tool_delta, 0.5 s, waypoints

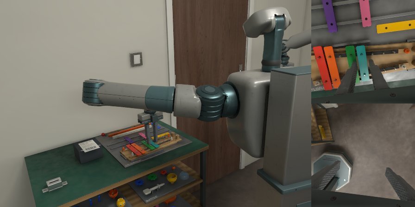R 689 389 1339, 0 100 0, 97 0 26, 128. L -52 575 1174, 0 100 0, 84 0 55, 33. Base. Camera 1421, -2 30 95, 100 6 0

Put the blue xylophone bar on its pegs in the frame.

R500500500500500500500 L512509475500500500501 B500500500
